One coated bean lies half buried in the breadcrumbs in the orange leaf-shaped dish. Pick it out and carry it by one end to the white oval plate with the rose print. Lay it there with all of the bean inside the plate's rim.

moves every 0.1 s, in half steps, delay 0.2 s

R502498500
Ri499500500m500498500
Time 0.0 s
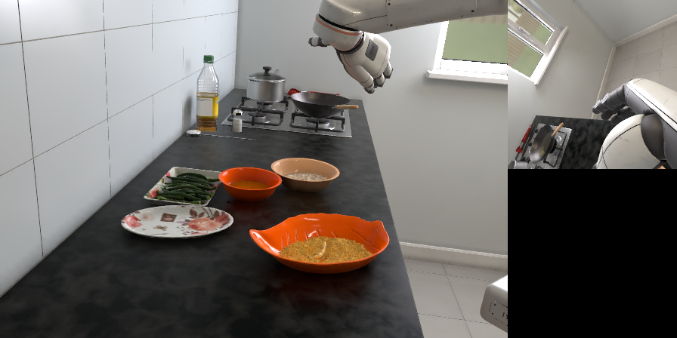C520 R558535548476525594593533515137t521485675i530648677m506649678r482650673l460647646e639496453

Ri497500500m500473498r500485502l500497502
Ri494500500m501437479r501441491l502469509
Ri493500499m502425446r502417458l509424494
Rm503449440r503434425l510416453
Rm502480460r501474440l505452435
Rm501496486r501495474l502489452
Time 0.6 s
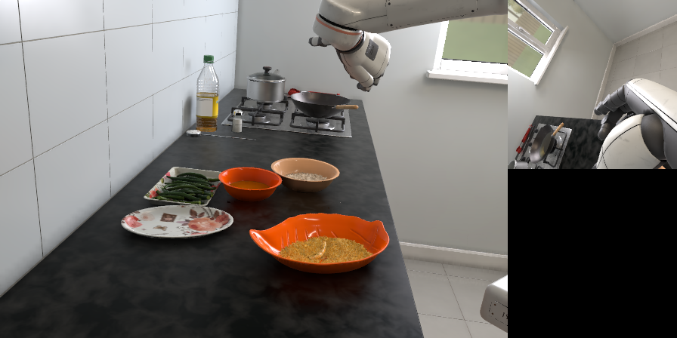C520 R558535548476525594593533515108t521484675i524647677m507581651r483584658l464604654e639496453

Rm500499492r501500497l500501485
Ri500501500m500500494r501500494l501501494
R501502506501496496500t500506501i500496500
R504506520500490490500t500511501i500490500r500500496
R502510530499486486500t500514501i500488500
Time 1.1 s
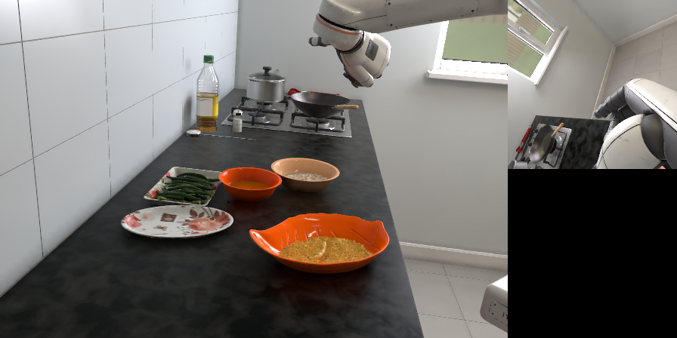C520 R558535548477525594593533515097t521484675i522643678m509562607r486557598l470555588e639496453

R499512535501480484500t500513500i500489500
R490512534500476480500t500512500i500488500
R486512531498472478500t500512500i500489500
R479514529498470478500t500512500i500489500
R476516523500470480500t500511500i500488494
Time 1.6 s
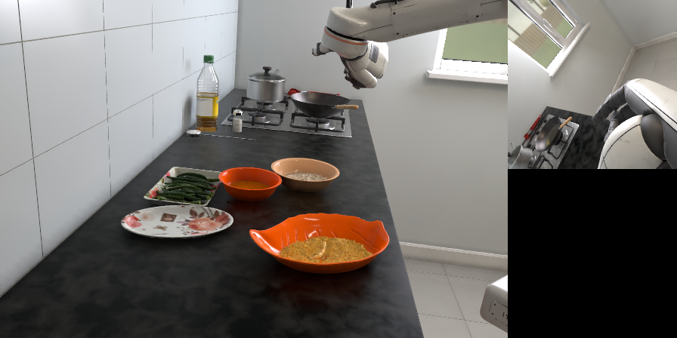C520 R556538556466528590594520529068t522504677i522625678m509562606r486557594l470556585e642496454

R473518518500468480500t500509498i500488488
R472518514498468480500t500509492i501489480
R471520508498468480500t501510484i502490485
R468522502498468480500t500506488i502490492
R467524498499468482500t500504491i501492499
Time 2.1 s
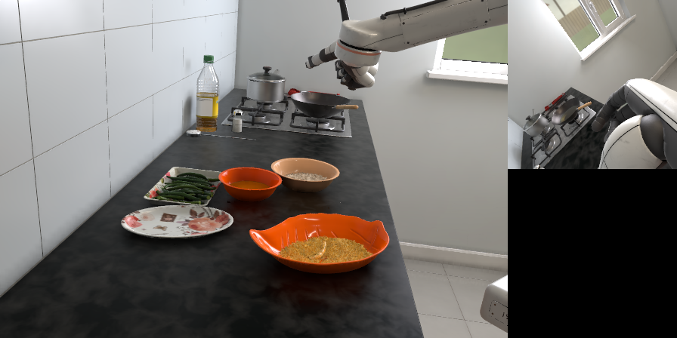C520 R548543562449538577584503554040t522522674i522604664m509562606r486557594l470556585e646495453

R468524494499468482500t501507492
R469526490499466482500t502511494
R471528485499468482500t502510497
R472530481499468484500t499498502i500496499m500500499r500500499l500500499
R471530477499466484500t500503497i502491496m500500496r500500496l500500497
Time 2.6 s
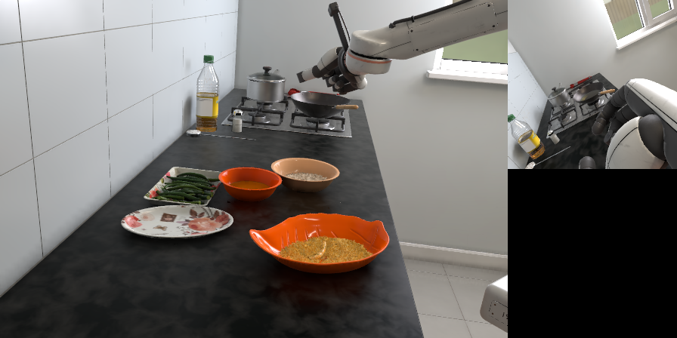C520 R538551561436549560564490576021t523535656i524593657m509562606r486557594l470556585e649494453

R472530473499464484500t500503499i500500499m500501500r500500499l500499500
R473532469499464484500t501506497i500498499m500501500r500500499l500500499
R479534465499466484500t501501501i499504502m500500502r500500502l501500501
R481532463499466484500
R482534459499466484500t500499501
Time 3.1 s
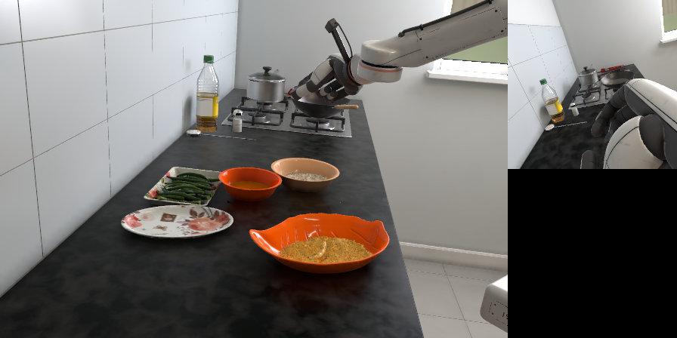C520 R530561553430560538535483592013t524542654i525589655m509562604r486557592l469555584e652494452

R485534456497466486500
R488536451498464488500
R492536449500464488500
R495536444500464488500
R499534443498464488500
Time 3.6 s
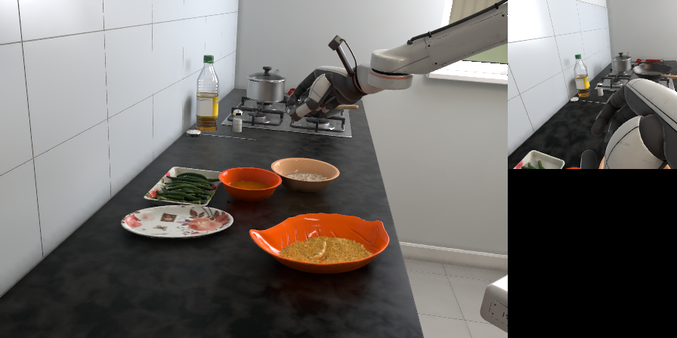C520 R525571541430570515503482598014t524542655i525592657m509562605r486557594l470555584e654494451

R503534442498464488500
R507534440498464488500
R512536437498464488500
R516536434496464491500
R520534433497464493500
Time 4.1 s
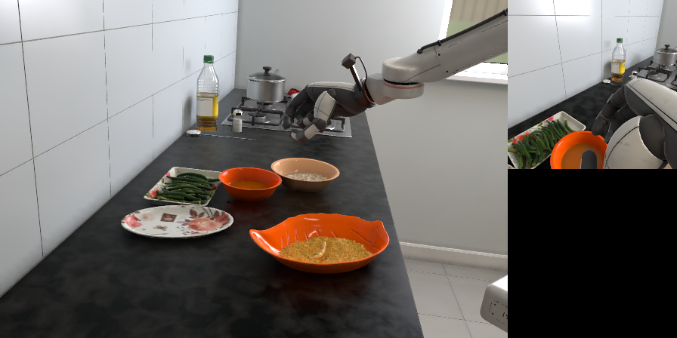C520 R526581525437578492469484594014t524542655i525592657m509562605r486557594l470555584e657494449

R523534430497464493500
R529534427497464493500
R534534424497462493500
R540532425495462493500
R546534424493462493500
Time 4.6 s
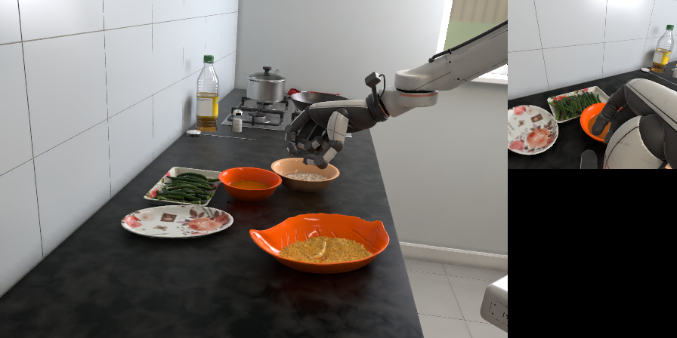C520 R532591505450582472439490578014t524542655i525592657m509562605r486557594l470555584e660493447

R551532425493464495500
R552528431493468495500
R549526439493474495500
R543524449493480495500
R533518459495484497500
